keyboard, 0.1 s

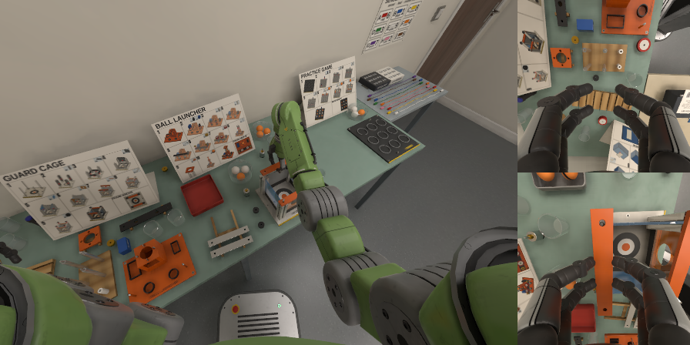R 86 654 509, 0 100 1, 50 1 -86, 20, tips 19 -18 146, 18 18 146, -18 18 146, -18 -18 146. L -627 546 85, 1 100 0, 52 0 -86, 30, tips 18 23 146, 18 -23 147, -18 -23 147, -18 23 146. Base. Camera 830, 0 81 58, 100 0 0

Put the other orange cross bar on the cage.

R> f2 x15
